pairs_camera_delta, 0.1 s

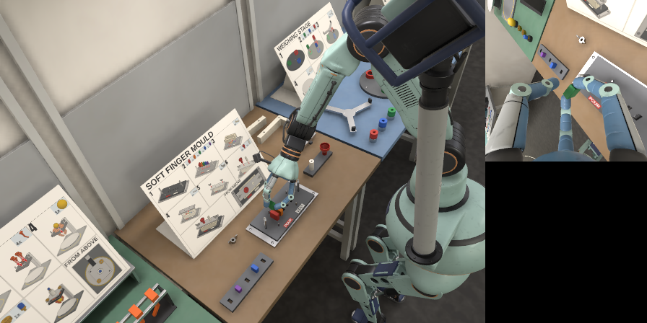R 86 126 1246, -35 92 18, 53 3 85, 27, tips 0 -21 146, 19 11 146, -19 10 147. Base. Camera 1146, -12 -67 -73

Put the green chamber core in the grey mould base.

position x=+24 y=-25 z=+33 rotation rx=+0.1 ry=+0.1 rz=-0.2 grip=-15 thumb thumb_x=+0 thumb_y=+0 thumb_z=+0 index index_x=-4 index_y=-1 index_z=-1 middle middle_x=+5 middle_y=-1 middle_z=-2 | base forward=+0 left=+0 turn_left=+0.0
